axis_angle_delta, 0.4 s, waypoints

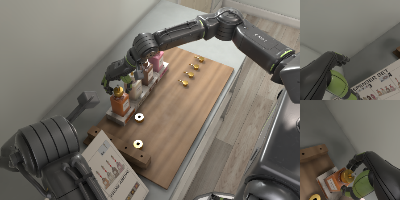R 591 -50 159, -1 -1 -100, 88 48 -1, 46, tips 15 16 124, 24 77 125, 6 77 125, -10 40 66, -22 39 59. L 467 355 411, 0 0 -100, -100 0 0, 96, tips 15 12 123, 21 -106 124, 4 -106 125, -13 -107 122, -28 -104 102. Base. Camera 158 455 920, 32 -54 -78, -86 -51 -1

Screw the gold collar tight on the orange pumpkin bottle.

right position: 0.0 0.0 0.2; rotation: 0.03 0.00 1.00 37.6; thumb: 0.0 0.0 0.0; index: 0.0 0.1 0.0; middle: 0.0 0.0 0.0; ring: 0.0 0.0 0.0; little: 0.1 0.0 -0.1
left position: 0.0 0.1 0.0; rotation: 0.13 -0.97 -0.20 0.1; thumb: 0.0 0.0 0.0
base: 0.0 -0.1 0.0
